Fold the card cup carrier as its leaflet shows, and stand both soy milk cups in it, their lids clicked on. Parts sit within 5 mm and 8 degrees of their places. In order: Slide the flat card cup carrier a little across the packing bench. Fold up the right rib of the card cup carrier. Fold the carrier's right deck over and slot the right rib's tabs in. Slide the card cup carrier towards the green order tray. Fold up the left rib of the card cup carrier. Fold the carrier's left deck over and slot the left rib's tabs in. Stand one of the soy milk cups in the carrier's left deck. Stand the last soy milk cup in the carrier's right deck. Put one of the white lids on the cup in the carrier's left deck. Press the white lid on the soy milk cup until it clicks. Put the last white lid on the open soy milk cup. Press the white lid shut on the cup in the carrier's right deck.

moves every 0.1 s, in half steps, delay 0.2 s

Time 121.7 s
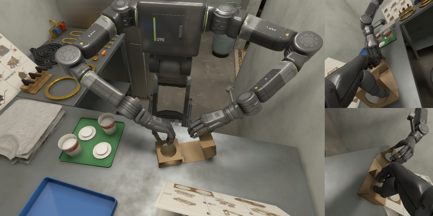C550 R503675349514593467598491517016t515531624i521562626m504562625r487563622l472565609e412610400 L544665357466594494592535516088t515507623i521405625m504405625r487405622l472404607e637601410

Rt503499501 L539488506496500524500
L522492502498500516500
L510496501499500508500t500499500
hold
hold
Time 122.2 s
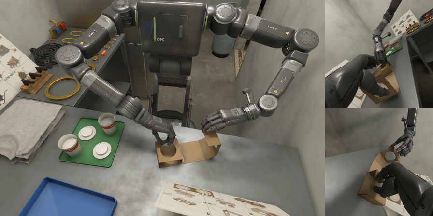C550 R503675349514593467598491517016t515531625i521562626m504562625r487563622l472565609e411610400 L553662358445583490582556514083t515502624i521405625m504405625r487404621l472403606e641603419

L516498502499500506500
L541500504497500514500
Rt503499500 L567508507496500522500
L577520510495500527500
L565544508496500524500
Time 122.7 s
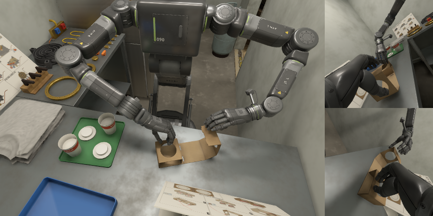C550 R503675349514593467598491517016t515532625i521562626m504562625r487563622l472565609e412610400 L559662359439579489578562513082t515502624i521405625m504405625r487404621l472403606e642603422

L533566505498500518500
L490572499
Rt504500500 L457562494500500502500
L433540489
L422520488e479524468
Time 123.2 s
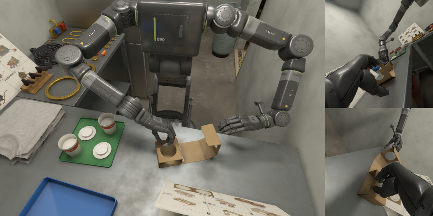C550 R503675349514593467598491517016t515531624i521562626m504562625r487563622l472565609e411610400 L568676360427567487566574511082t515502624i521405625m504405625r487404621l472403606e639613419

Rt503500500 L420502488498500500500
L431488489498500502500
L445476491500500500500
L457470494501500492500
L463474496504500480500
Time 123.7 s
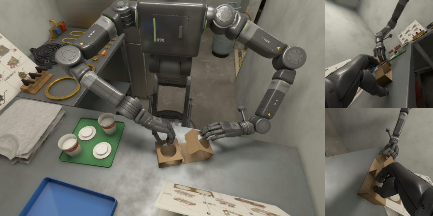C550 R503675349514593467598491517016t515532624i521562626m504562625r487563622l472565609e411610400 L549678356426566487565575511082t515502624i521405625m504405625r487404621l472403606e634618412

Rt503500501 L467484495507500467500m501498500
L469492495506500461500
L471498495506500461500
L478500496505500469500
L486498497502500482500
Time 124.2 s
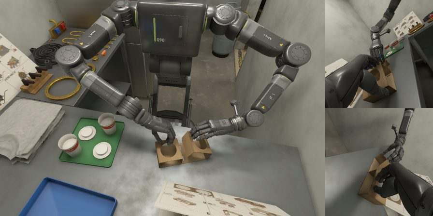C550 R503675349514593467598491517016t515532624i521562626m504562625r487563622l472565609e411610400 L541675355445583491582556514083t515502624i521405625m504404625r487404621l472403606e634609406

L494498499501500490500
hold
Rt504499501 Lm499500500
hold
Lt500498500
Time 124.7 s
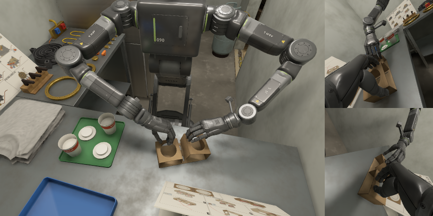C550 R503675349514593467598491517015t515532625i521562626m504562625r487563622l472565609e411610400 L539675355456590492588544515084t515503624i521405625m504404625r487404621l472403606e632605403

Rt503499500 L496500500502500498500t500498501
L494500499501500494500m500501500
L490502499503500488500t500497501
L488502499502500484500
L488502499503500486500
L492502499503500490500
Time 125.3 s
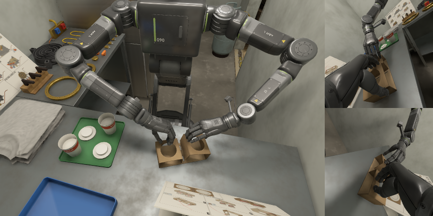C550 R503675349514593467598491517016t515532624i521562626m504562625r487563622l472565609e411610400 L538676355462592494591539516083t515502625i521405625m504404625r487404621l472403606e630602400

L496500500501500494500t500497500
hold
hold
Lm500501501
Rt503499501
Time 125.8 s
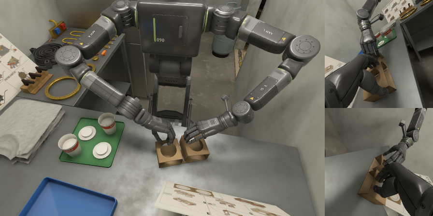C550 R503675349514593467598491517016t515532624i521562626m504562625r487563622l472565609e411610400 L537676354468595495593532516082t515502624i521405625m504404625r487404621l472403606e629599397

L496500500500500498500
L496500500501500494500
L492500499501500490500
L490502499503500488500m501501499
L492502499503500490500
L496500498501500492500
